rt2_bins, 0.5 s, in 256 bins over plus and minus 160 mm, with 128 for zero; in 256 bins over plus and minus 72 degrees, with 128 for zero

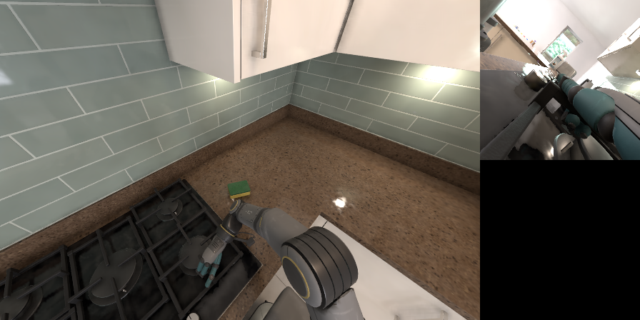R 9 388 11, -49 -7 -87, -87 -5 49, 0, tips 54 81 67, 19 42 65, 4 40 63. Base. Head 46 43. Camera -4 220 619, 51 53 -68, 72 -69 0

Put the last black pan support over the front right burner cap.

0 127 128 126 128 128 128 255 128 128 128 128 144 145 128 145 149 128 128 128 128 128
